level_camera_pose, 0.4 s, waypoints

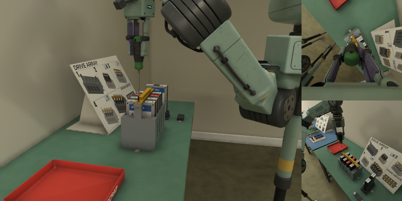R -35 51 769, -1 100 3, -70 -3 71, 31. Base. Camera 385, 0 27 96, 100 -1 0
R491513442499600503430497571031 B500500500

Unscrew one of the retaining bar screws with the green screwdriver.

R491512442499600503516497599001
